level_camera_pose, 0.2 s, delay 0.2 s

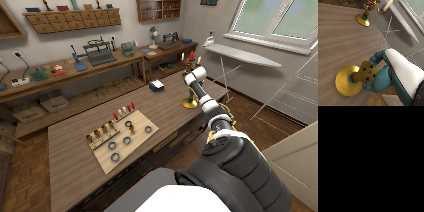R 282 533 701, 0 100 0, 44 0 90, 50, tips 15 12 124, 24 77 125, 6 77 125, -10 43 56, -22 42 51. Base. Head -37 46. Camera 696, 0 72 69, 100 0 0
R570633425500600500544500590050t500500500i500500500m500500500r500500500l500500500 B500500500 E500500

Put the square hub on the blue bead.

R570637425500600500544500590036t500524496i499488498m500487496
